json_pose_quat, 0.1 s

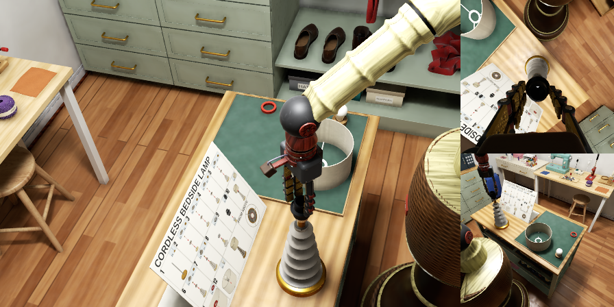R 479 242 352, -1 0 -100, -66 75 0, 47. Base. Camera 385 994 1383, 21 -63 -75, -97 -21 -9
{"arm": {"position": [0.479, 0.242, 0.352], "rotation": [0.003, 0.355, -0.935, -0.001], "gripper": 0.047}, "base": [0.000, 0.000, 0.000]}

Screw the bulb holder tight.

{"arm": {"position": [0.478, 0.242, 0.352], "rotation": [0.002, 0.383, -0.924, -0.001]}}
